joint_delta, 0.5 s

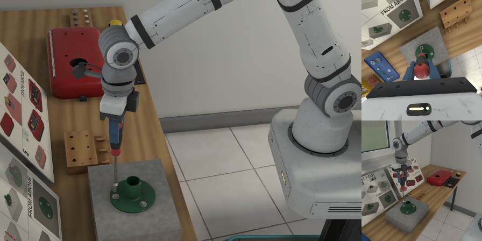R joints -15 27 93 -1 59 28, 601 142 284, 2 -1 -100, -23 -97 0, 32. Torso joints 507. Base. Camera 573 1061 1065, -10 -77 -63, -100 6 7

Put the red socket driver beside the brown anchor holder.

R541494494494513814468 B500500500
